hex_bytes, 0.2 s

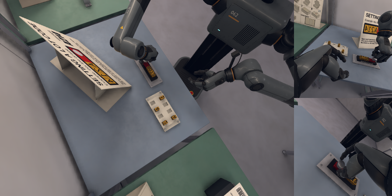R 67 652 405, -1 100 -1, 78 1 63, 19, tips 16 22 123, 26 71 125, 6 44 73, -13 40 65. L 301 594 289, -52 68 51, 59 -15 80, 17, tips 16 -23 123, 26 -70 125, 6 -44 75, -13 -40 66. Base. Camera 715, 11 95 28, 99 -11 0

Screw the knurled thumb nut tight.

7FF8087F48037F82BECC88008008008008008008007FE810800800800800800800800800800D2E800800800800800800800800800800800800800800800
